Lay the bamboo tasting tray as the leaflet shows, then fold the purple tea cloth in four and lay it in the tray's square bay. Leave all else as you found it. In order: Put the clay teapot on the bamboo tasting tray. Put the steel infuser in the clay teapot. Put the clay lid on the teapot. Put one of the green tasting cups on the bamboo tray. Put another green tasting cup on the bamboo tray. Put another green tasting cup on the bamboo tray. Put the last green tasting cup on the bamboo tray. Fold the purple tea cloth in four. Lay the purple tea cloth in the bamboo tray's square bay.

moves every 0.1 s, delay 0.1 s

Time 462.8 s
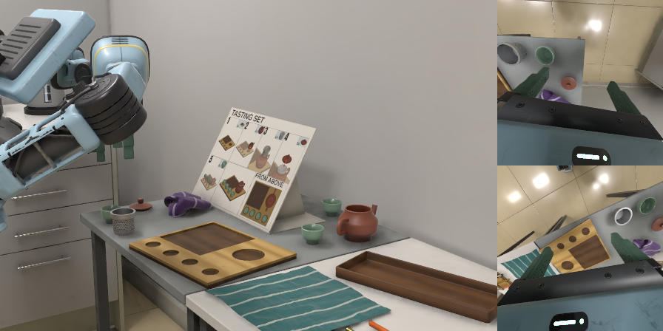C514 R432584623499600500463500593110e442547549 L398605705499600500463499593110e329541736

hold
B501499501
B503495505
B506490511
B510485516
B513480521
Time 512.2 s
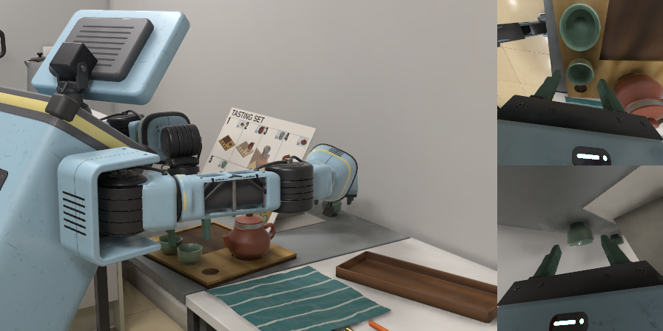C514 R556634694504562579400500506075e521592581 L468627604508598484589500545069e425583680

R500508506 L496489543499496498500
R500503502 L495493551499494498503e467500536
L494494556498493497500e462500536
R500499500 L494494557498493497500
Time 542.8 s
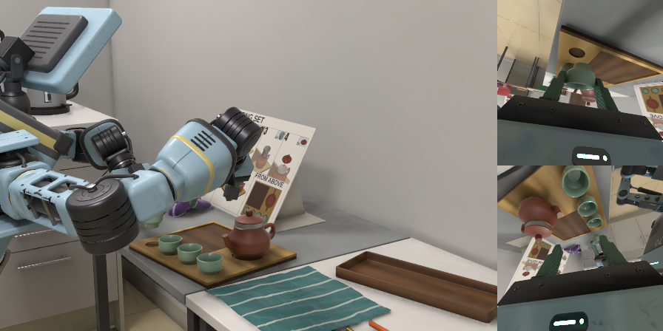C514 R480603597472577558410500456069e444584513 L445625634552571453567500574053e388604732

L502513490500501500500
L500508497
hold
hold
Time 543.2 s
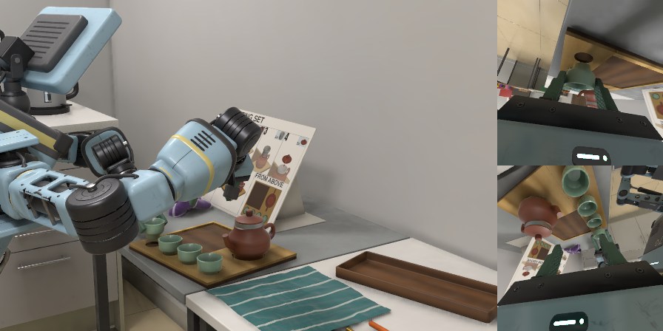C514 R480603597472577558410500456069e444584513 L446629630552571452568500573053e391606727

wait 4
L500505500
L500510500
L500511500
L500510500
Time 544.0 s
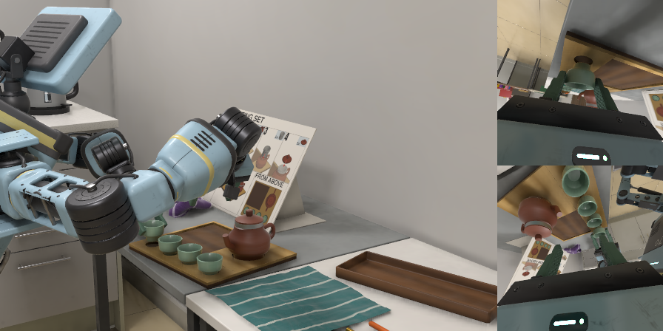C514 R480603597472577558410500456069e444584513 L446632630552571452568500574053e390608728

L500508500
L500506500500500500517
L500503500
hold
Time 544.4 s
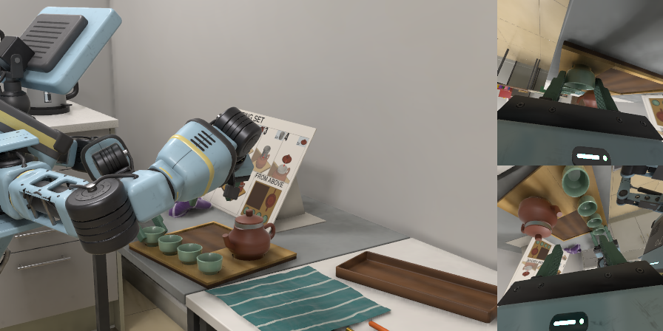C514 R480603597472577558410500456069e444584513 L446635630552571452568500574058e389610728

hold
hold
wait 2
R500501500 L500498500e498504499
L500494500e497506497
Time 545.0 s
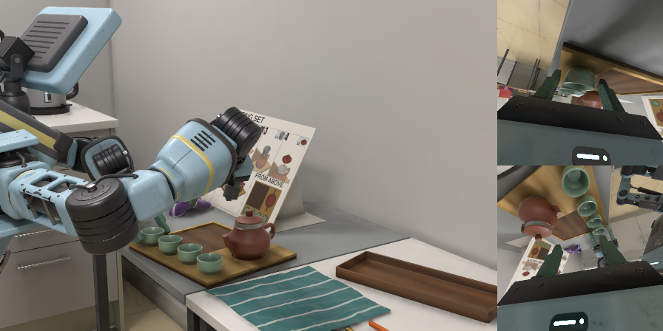C514 R480603597472577558410500456069e444584513 L446635630552571453568500574070e389610728

Re498493499 L500491500e497504496
R500501500e498491499 L500489500e496500496
Re498489498 L500487500500500499500e496497496
Re497487498 L500485500e496494496
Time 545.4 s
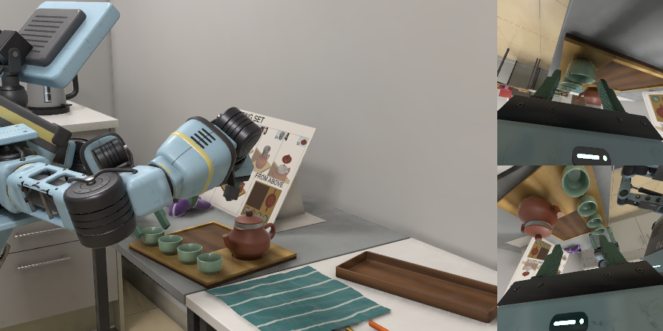C514 R480603597472577558410500456069e443581513 L446631630552571452568500573070e388611726

Re497485498 L500483500e496491496
Re497483498 L501480500e496488495
Re497483498 L500480500e496487495
Re498483499 L500479500e496486496
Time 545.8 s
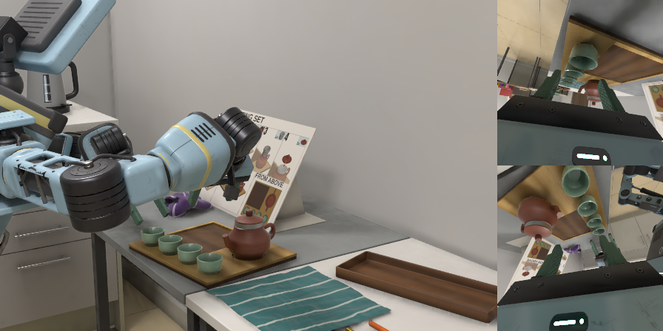C514 R480603597472577558410500456069e442575512 L446623630552571452568499573070e386607724

Re498482499 L500478500e496485496
R500501500e498482499 L500479500e496485496
Re499481500 L500478500e496484496
Re499481500 L500480500e496484496
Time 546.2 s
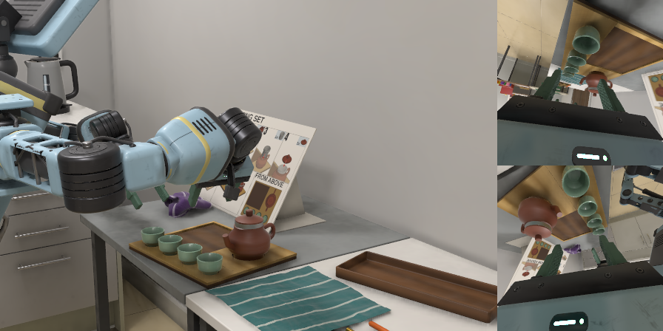C514 R480603597472577558410500456069e441567511 L446613630552571452568499573070e385601722

Re499482500 L500481500e495485496
Re500482501 L500482500e494485496
Re500483501 L500484500e494487496
R500500500e500486501 L500487500e495490496
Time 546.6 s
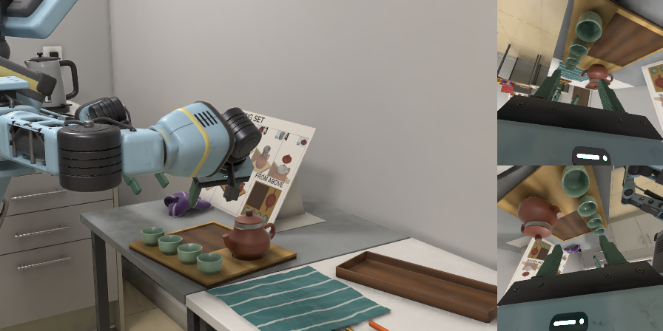C514 R480603597472576558410500456069e440559511 L446605630552571452568499573070e383594721

Re500490501 L500490500e496493496
R501499499 L500493500e496496496
L500496500e497500496
R500499500 L500499500500500501500e498503497
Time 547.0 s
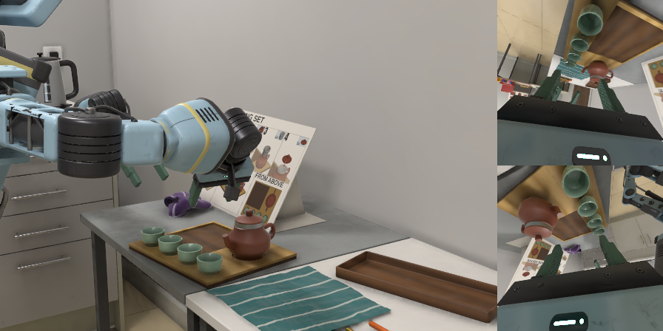C514 R480603597472576558410500456069e440554512 L446601630552571452568499573070e381591719

hold
hold
R498499506500494496500 L496500507500498499497
R496500514501487492500 L493501515500496499494
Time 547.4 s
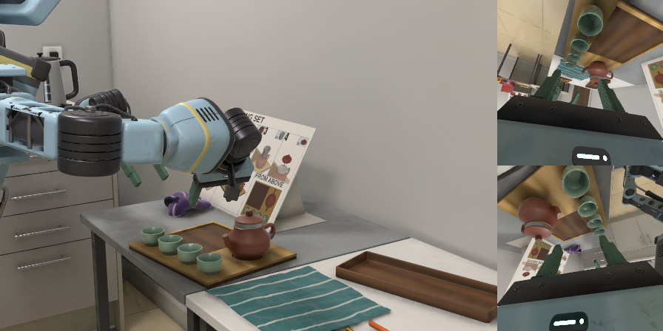C514 R480603597472577558410500456069e440554512 L446601630552571452568500574070e380592718

R494502523502479488500 L488504526500492500500
R493504528502474484500 L484505535500489500496
R492504530502471482500 L480507543500487499500
R492503531502470482500 L478507549500486498495
